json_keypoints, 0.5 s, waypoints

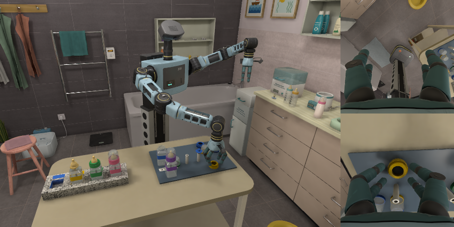R 605 -152 46, 0 0 -100, -45 -89 0, 48, tips 19 -32 131, 19 32 131, -19 32 131, -19 -32 131. L 428 365 369, 0 0 -100, 52 -86 0, 112, tips 19 66 131, 19 -66 131, -19 -66 131, -19 66 131. Base. Camera 1149 -941 757, -68 60 -42, 66 75 0
{"right": {"points": [604.7, -151.6, 165.7, 620.2, -121.1, 45.7, 589.3, -182.0, 45.7], "thumb": [18.7, -32.3, 131.2], "index": [18.6, 32.2, 131.1], "middle": [-18.6, 32.2, 131.5], "ring": [-18.6, -32.4, 131.0]}, "left": {"points": [428.1, 365.5, 488.5, 461.9, 309.0, 368.5, 394.0, 421.8, 368.6], "thumb": [18.6, 66.1, 131.0], "index": [18.6, -66.1, 131.1], "middle": [-18.6, -66.1, 131.0], "ring": [-18.6, 66.1, 131.0]}, "base": [0.0, 0.0, 0.000]}

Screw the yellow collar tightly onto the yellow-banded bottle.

{"right": {"points": [604.7, -153.2, 143.7, 620.3, -123.0, 23.6, 589.3, -184.0, 23.8], "thumb": [18.8, -33.1, 131.0], "index": [18.6, 32.1, 131.0], "middle": [-18.6, 31.8, 131.4], "ring": [-18.6, -31.9, 131.4]}, "left": {"points": [428.0, 364.6, 488.7, 461.7, 308.3, 368.5, 394.3, 421.4, 368.8]}, "base": [-0.1, 0.1, 0.000]}
